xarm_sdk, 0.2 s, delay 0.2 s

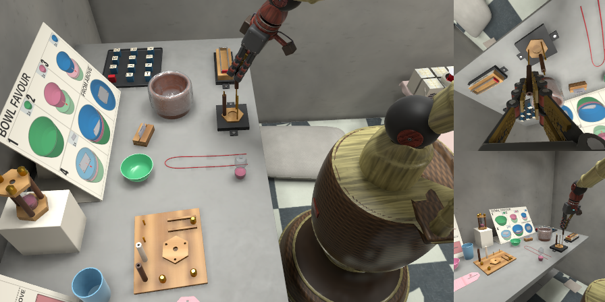R 430 -238 167, 34 -22 -92, 53 85 0, 10. Camera 520 569 801, -5 -64 -77, -100 8 0
arm.set_servo_cartesian([429.6, -237.6, 167.3, -179.7, 23.5, 148.1])
arm.set_gripper_position(65)

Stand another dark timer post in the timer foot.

arm.set_servo_cartesian([430.0, -237.8, 106.8, -179.8, 23.6, 148.1])
arm.set_gripper_position(0)
